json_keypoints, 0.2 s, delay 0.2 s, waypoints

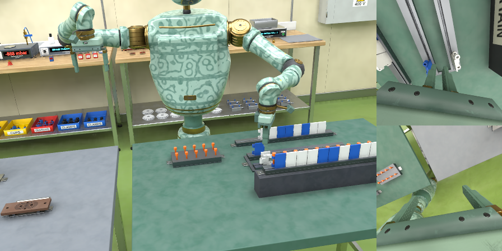R 383 -370 1240, 0 0 -100, 0 -100 0, 110. L 476 312 950, 0 -1 -100, 95 -32 0, 16. Camera 1748 113 1590, -91 -7 -41, -6 100 -6
{"right": {"points": [382.9, -369.6, 1359.6, 382.7, -304.6, 1239.6, 382.5, -434.6, 1239.6]}, "left": {"points": [476.1, 313.6, 1069.9, 492.8, 306.7, 949.9, 458.9, 317.9, 949.9]}}

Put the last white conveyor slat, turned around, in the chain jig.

{"right": {"points": [382.4, -370.5, 1359.3, 382.2, -305.4, 1239.4, 382.0, -435.4, 1239.3]}, "left": {"points": [519.8, 307.4, 1067.9, 538.0, 309.8, 948.0, 502.9, 303.3, 947.8]}}
